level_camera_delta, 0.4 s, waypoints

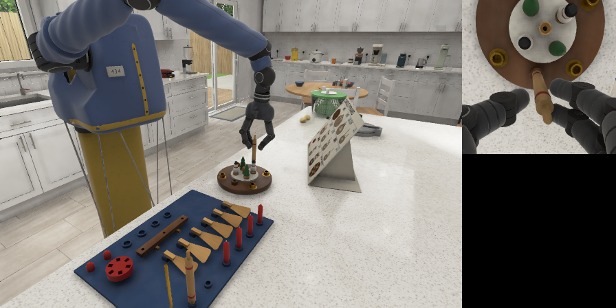R 101 399 971, -7 100 3, -88 -8 46, 20, tips 0 -22 177, 15 21 178, -15 20 178. Base. Camera 530, 0 42 91, 100 0 0

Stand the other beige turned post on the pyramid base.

R498457495500500500499t500500500i500501500 B500500500
